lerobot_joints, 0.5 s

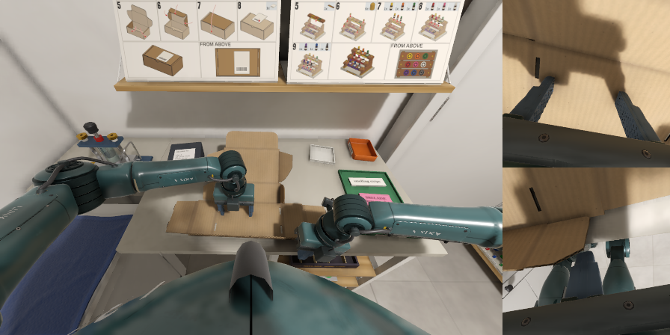R joints 59 56 -93 129 -118 65 -102, 291 -138 24, -2 26 -97, -4 -96 -26, 0. L joints 67 22 -91 93 -113 82 -110, 425 47 15, 0 0 -100, -5 -100 0, 80. Torso joints 456. Base. Head 0 46. Camera 108 0 545, 70 0 -72, 0 -100 0
{"right_j1.pos": 58.5, "right_j2.pos": 55.6, "right_j3.pos": -93.0, "right_j4.pos": 129.0, "right_j5.pos": -117.7, "right_j6.pos": 65.0, "right_j7.pos": -102.1, "right_grip.pos": 0, "left_j1.pos": 66.6, "left_j2.pos": 21.5, "left_j3.pos": -90.9, "left_j4.pos": 92.7, "left_j5.pos": -112.6, "left_j6.pos": 81.7, "left_j7.pos": -109.8, "left_grip.pos": 72, "t1.pos": 455.7, "forward.pos": 0.0, "left.pos": 0.0, "turn_left.pos": 0.0, "pan.pos": 0.0, "tilt.pos": 45.9}

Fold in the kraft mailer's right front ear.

{"right_j1.pos": 60.9, "right_j2.pos": 55.3, "right_j3.pos": -88.9, "right_j4.pos": 120.4, "right_j5.pos": -109.5, "right_j6.pos": 59.4, "right_j7.pos": -112.3, "right_grip.pos": 0, "left_j1.pos": 65.5, "left_j2.pos": 21.2, "left_j3.pos": -91.9, "left_j4.pos": 91.7, "left_j5.pos": -112.9, "left_j6.pos": 81.0, "left_j7.pos": -110.2, "left_grip.pos": 72, "t1.pos": 454.8, "forward.pos": 0.0, "left.pos": 0.0, "turn_left.pos": 0.0, "pan.pos": -0.1, "tilt.pos": 45.9}
